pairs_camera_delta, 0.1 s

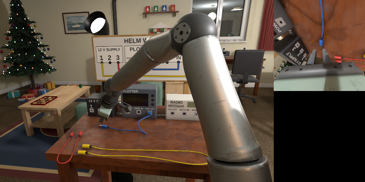R -161 128 821, -33 64 70, -21 67 -71, 21. Base. Camera 425, -3 -95 -30

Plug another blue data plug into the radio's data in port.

position x=+1 y=+5 z=+2 rotation rx=+0.0 ry=+0.1 rz=+0.0
